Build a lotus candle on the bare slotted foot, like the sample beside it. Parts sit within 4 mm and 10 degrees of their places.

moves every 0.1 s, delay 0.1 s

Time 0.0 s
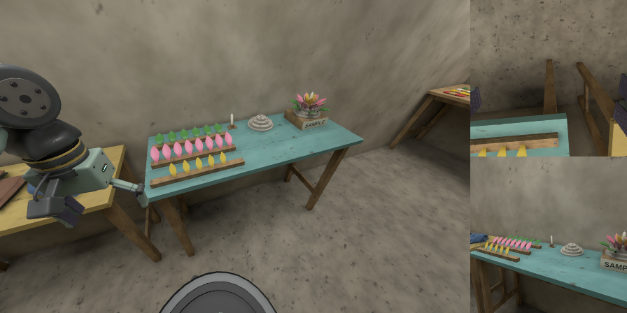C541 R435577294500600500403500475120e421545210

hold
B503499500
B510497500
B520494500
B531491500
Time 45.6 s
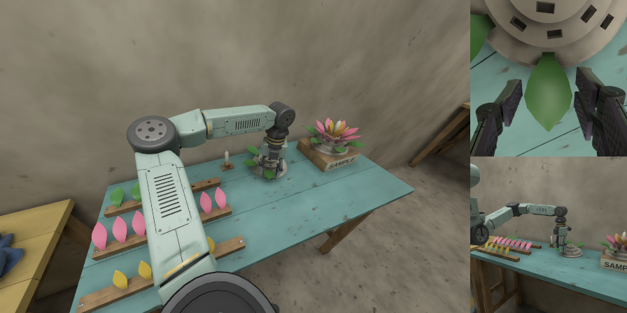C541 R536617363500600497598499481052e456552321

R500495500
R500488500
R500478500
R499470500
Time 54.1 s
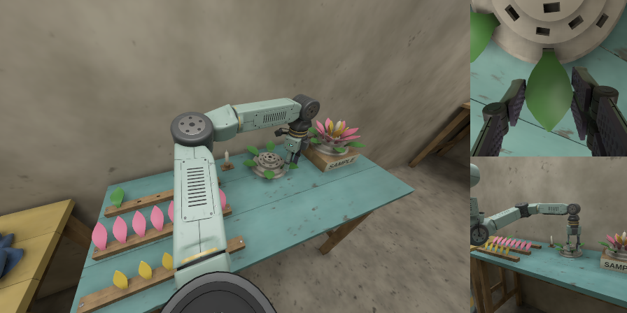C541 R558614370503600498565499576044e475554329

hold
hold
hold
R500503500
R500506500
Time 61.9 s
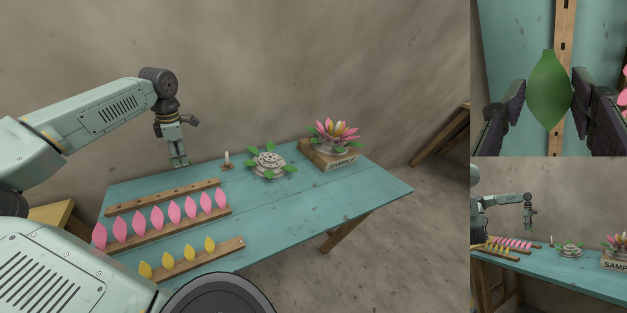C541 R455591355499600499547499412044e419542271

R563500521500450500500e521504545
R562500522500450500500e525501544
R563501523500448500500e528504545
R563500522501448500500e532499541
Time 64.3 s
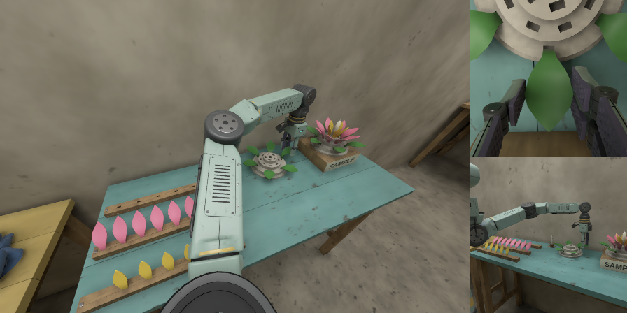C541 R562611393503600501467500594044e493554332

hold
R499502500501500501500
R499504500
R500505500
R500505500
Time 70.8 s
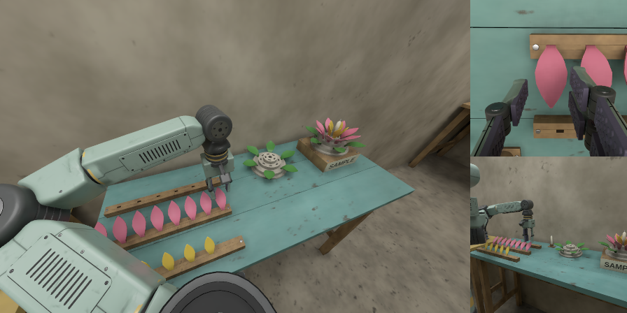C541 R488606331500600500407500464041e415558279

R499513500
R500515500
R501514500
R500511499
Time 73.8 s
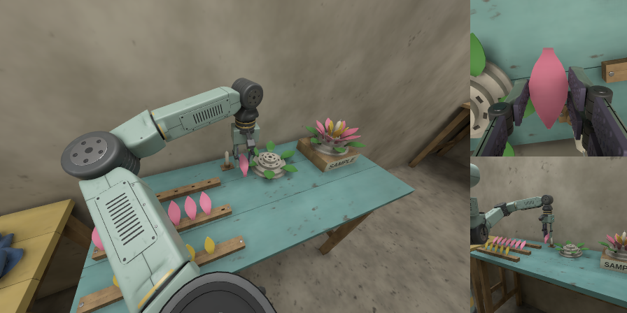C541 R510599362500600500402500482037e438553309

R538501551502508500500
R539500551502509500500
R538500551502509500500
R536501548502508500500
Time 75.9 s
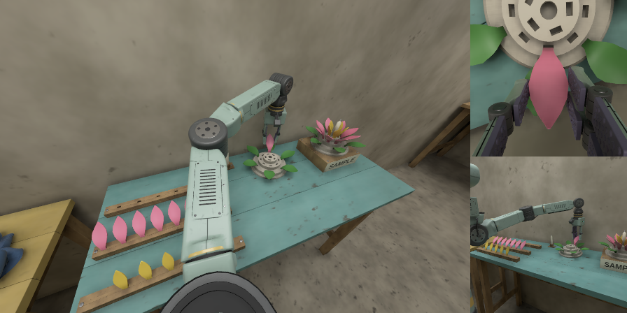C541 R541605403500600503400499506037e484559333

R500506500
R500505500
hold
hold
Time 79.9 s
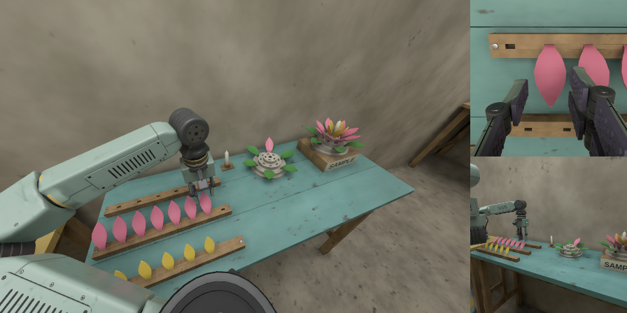C541 R475607326500600500406500465041e410561265

R500519500
R500513500
R500507500
R500503500
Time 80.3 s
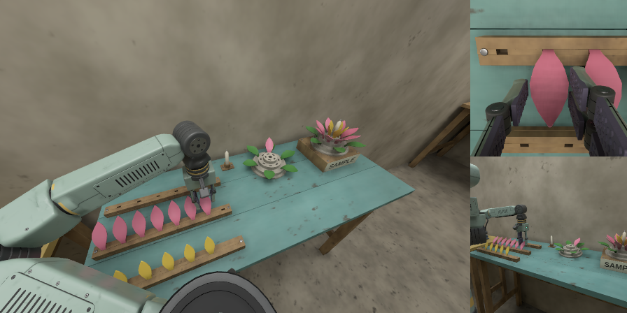C541 R475614326500600500406500465041e410565265

hold
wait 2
R500500500500500500496
hold
R500498500
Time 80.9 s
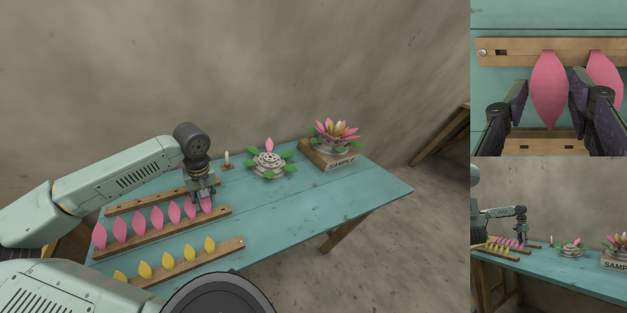C541 R475614326500600500406500465040e410565265

R500493500
R500484500
R500472501
R501466502
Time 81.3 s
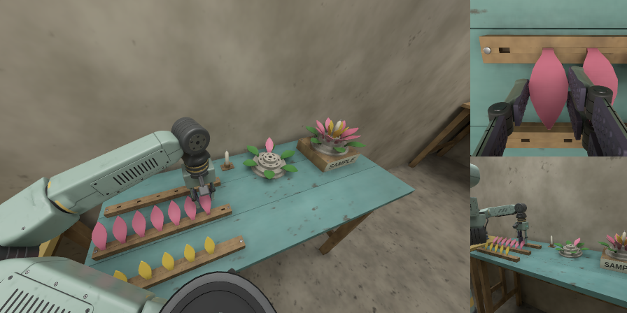C541 R475610326500600500406500465038e410564265

R504471505500499500500
R509480512500498500500
R517490523500496500500
R526497534500495501500
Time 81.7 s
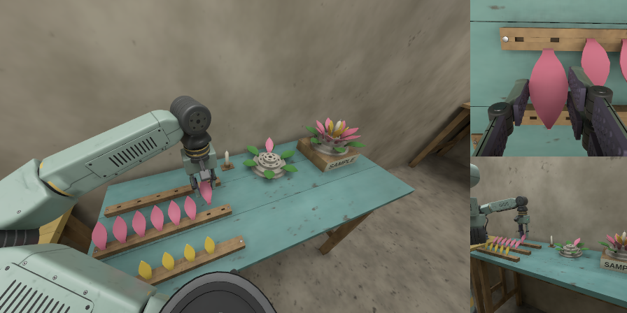C541 R478599330500600500407500463038e412557268

R532501542500494501500
R536501547501493501500
R537500551501493500500
R538500551501493500500
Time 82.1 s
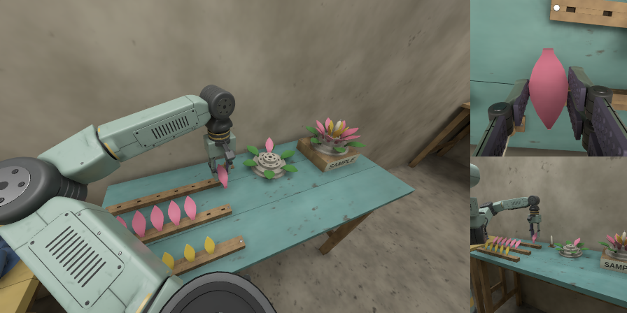C541 R491599347499600500411499455038e421552287

R538500551501493501500
R538500550501493501500
R537500550502493501500
R537501550502492501500
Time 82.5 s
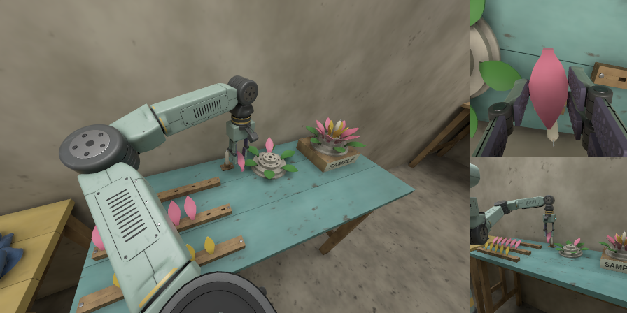C541 R506599368498600499416498446038e438549307

R537501550502492500500
R536501548501493500500
R532500544501494501500
R528500538502495501500
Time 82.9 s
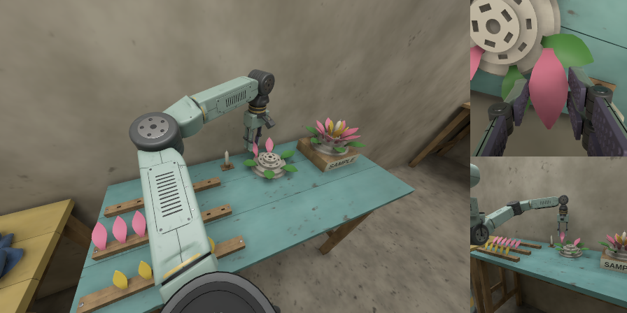C541 R521599388497600499422497438038e458550322

R519501527502496500500
R511502517
R504504508501499500500
R502507503
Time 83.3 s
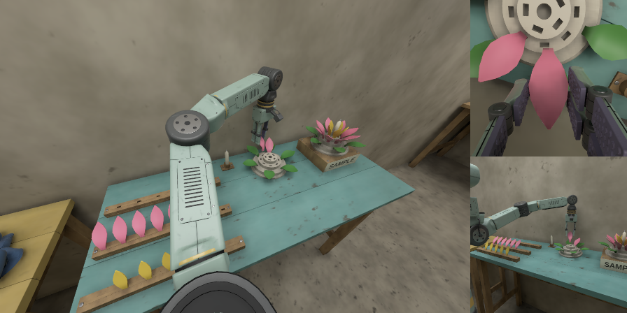C541 R528599398497600500425498434038e474552328

R500510501
R499511500
R499509500
R500506500
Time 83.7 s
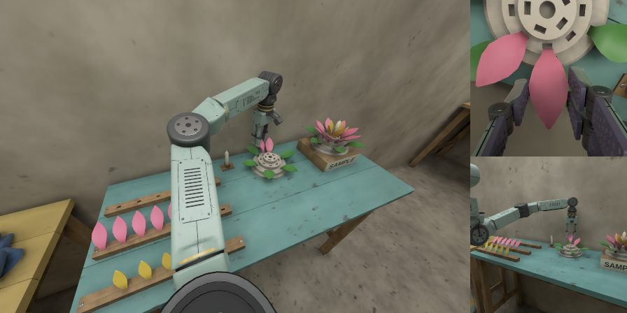C541 R528603398496600501425498434038e474554329

hold
hold
hold
R501501499
R501503499500501499500
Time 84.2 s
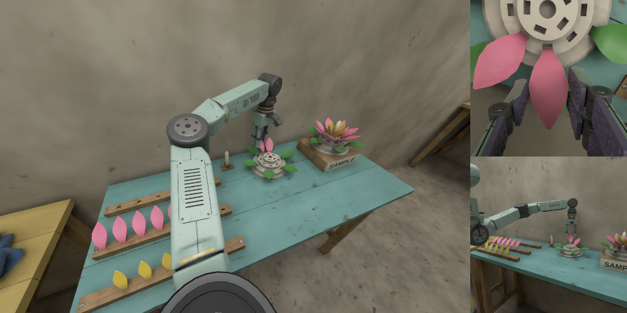C541 R529604398496600501425498434038e473554329

R501505500
R500506500
R501506500
R500505500
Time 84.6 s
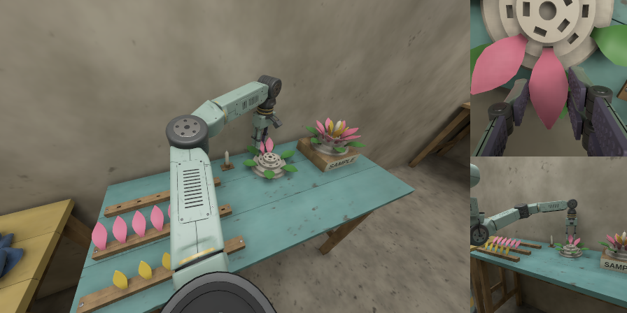C541 R529606398497600501424499435038e473555329

hold
hold
hold
R501503500
R501505499
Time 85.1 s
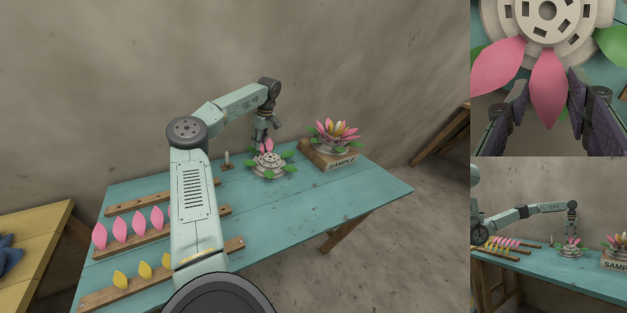C541 R529607398497600501424499434038e472556329

R500506499
R499504500
hold
R500501500500500500503
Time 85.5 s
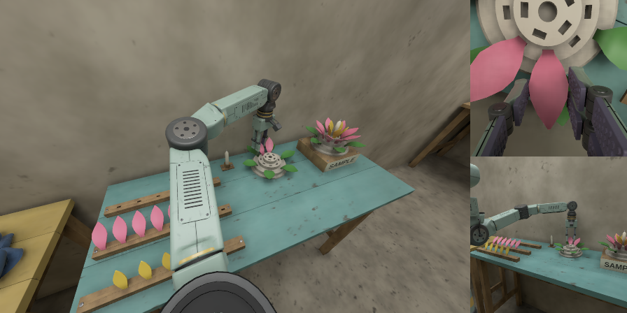C541 R529609398497600501424499434038e472557329

hold
hold
R500497500
R500493500
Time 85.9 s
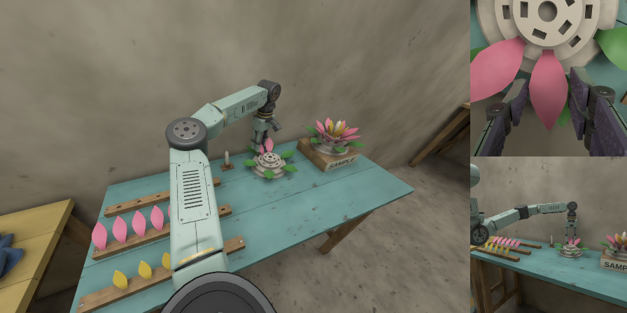C541 R529609398497600501424499434041e472557329

R500486500
R500483500
R501484500
R500490499
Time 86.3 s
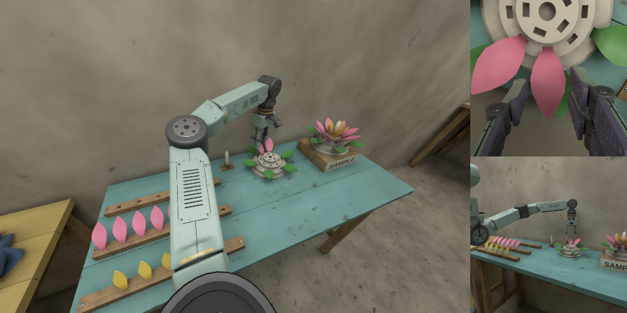C541 R529604398497600501424499434041e472555329

R496495496
R490498490500501500500
R482500480500503500500
R474500470500504500500
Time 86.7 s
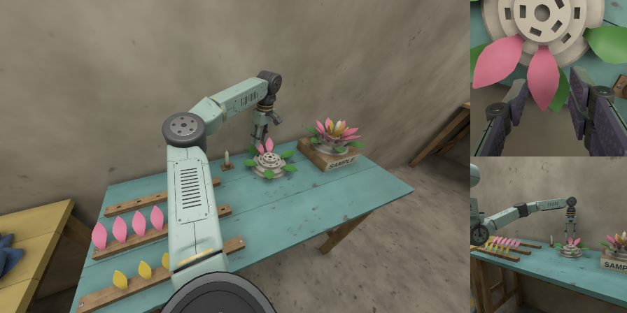C541 R527602396497600501424499435041e470553328

R466500462499505499500
R461500456499506499500
R459500454499506499500e449494465
R459500453499506500500
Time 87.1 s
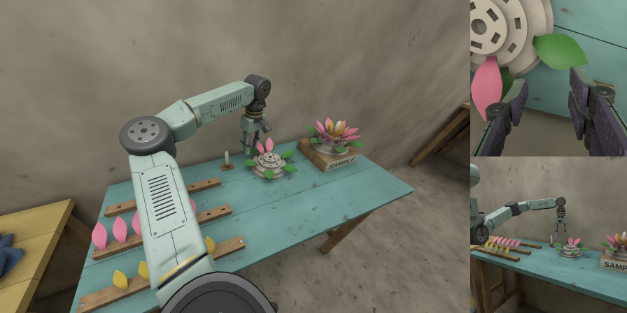C541 R515602382498600502420500440041e451551318

R459500453498506500500
R458500453498506500500
R459500453498506499500
R459500453499506499500
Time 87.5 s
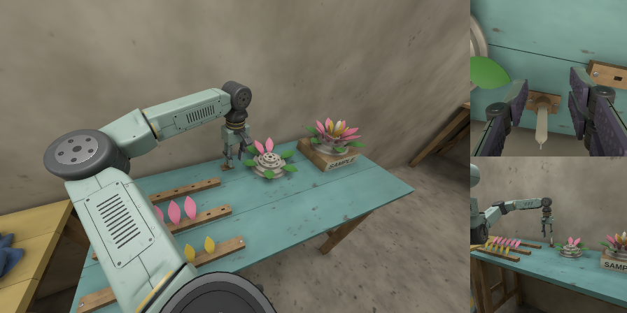C541 R498602362498600502415499447041e432550301

R459500453499506500500
R458500453499507500500
R459500453498507500500
R460500454498506499500
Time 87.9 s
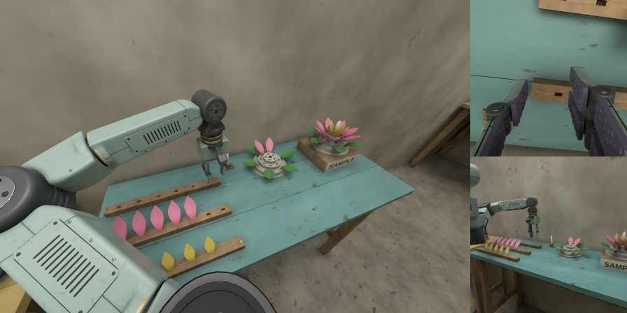C541 R481602343499600502411500455041e417553280

R463500458498505500500
R467501464499505500500e489503448
R477505475499504500500e496492458
R486509484e499494472
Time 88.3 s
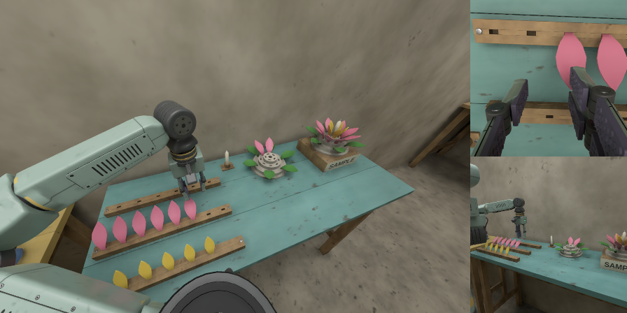C541 R466602326500600501407500462041e410558257

R494517493e498504488
R498523498
R500522500
R500519500
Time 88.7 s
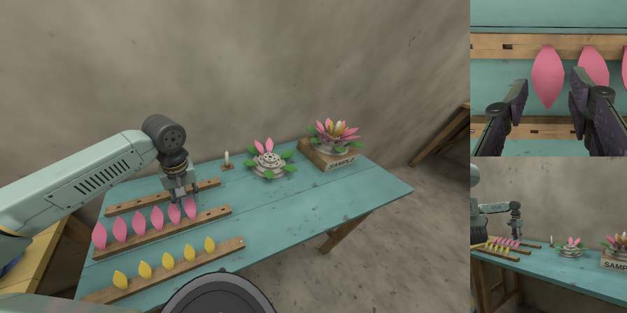C541 R463608322500600500407500464041e409558250

R500513500
R500507500
R500504500
hold
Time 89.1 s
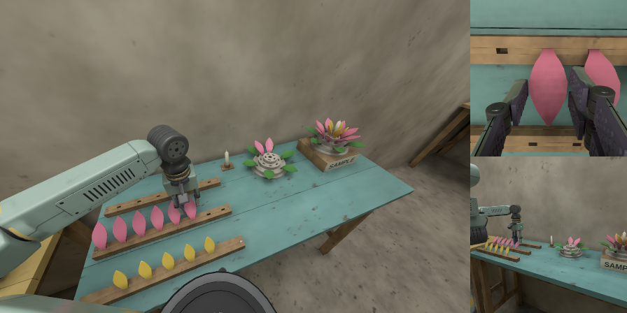C541 R463614322500600500407500464040e408561250

hold
R499503500
R499502500
R500501500
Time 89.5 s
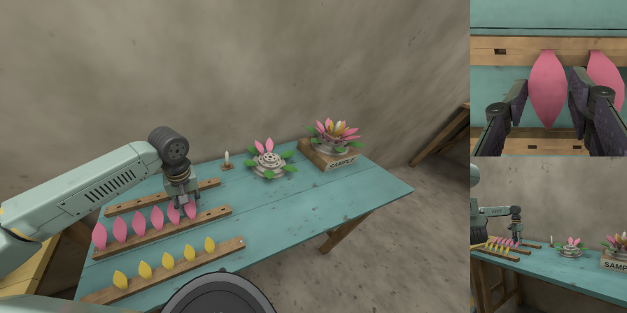C541 R463615322500600500407500464041e408561250

R501498500500500500496
hold
hold
hold
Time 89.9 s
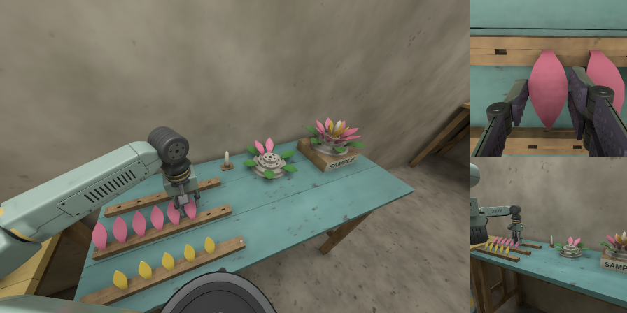C541 R463614322500600500407500464038e408561250

R500499500
R500493500
R500485500
R500474500
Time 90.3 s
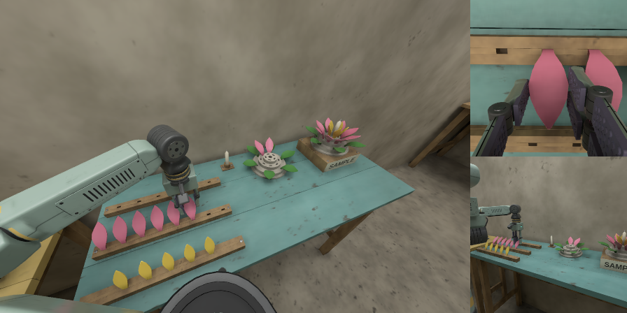C541 R463613322500600500407500464038e408561250

R501466501
R504469504500498500500
R509478510500495500500
R518490520500490500500
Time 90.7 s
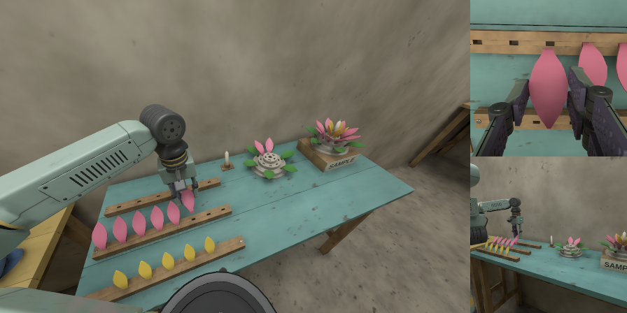C541 R464601323500600500407500462038e410555251

R527496530500485500500
R535500537500481501500
R539500542500479501500e520489558
R542501544501477500500e523496560
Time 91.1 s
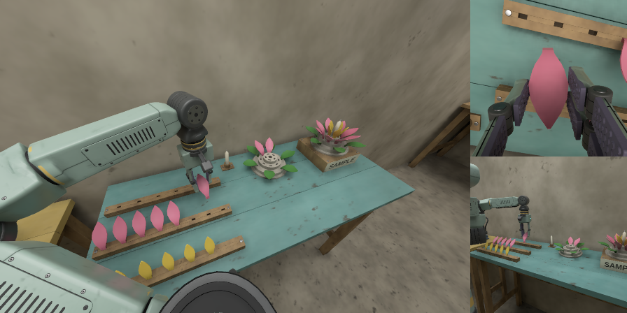C541 R475599335499600500418499443038e415547266

R543501545501476500500e526503561
R542500545501477501500e530503557
R542500545501477501500e535500553
R542501546501477501500e540494547
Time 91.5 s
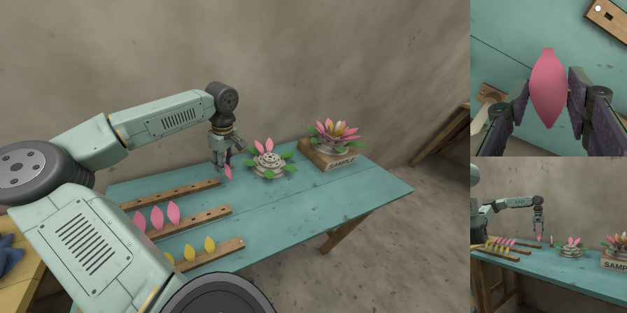C541 R493599354498600499441498419038e426547291

R542500545501477501500
R542500544501477500500
R542500545501477500500
R536501540501479501500
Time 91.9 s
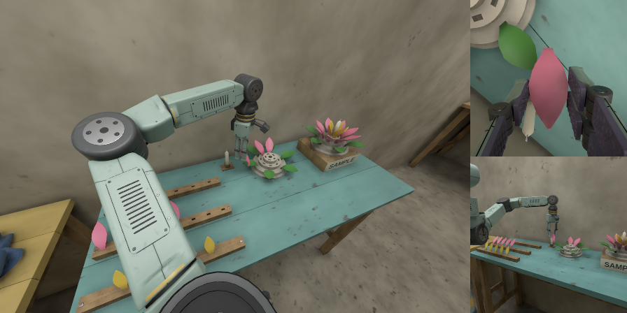C541 R510599372497600498470497405038e444545310

R532500535501482501500
R522500524502487500500
R514501516501492500500
R506504508501496500500
